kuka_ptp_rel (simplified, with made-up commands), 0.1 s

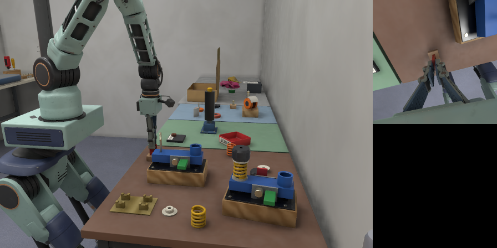R joints -157 -38 -122 140 -64 36 89, 295 150 70, 0 0 -100, -1 -100 0, 5. Torso joints 329. Base. Camera 603 -909 483, -16 94 -29, 99 16 -1

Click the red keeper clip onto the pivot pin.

PTP_REL {A1 3.74, A2 0.39, A3 4.09, A4 -0.50, A5 2.67, A6 2.41, A7 -2.82}
GRIP(0.2)
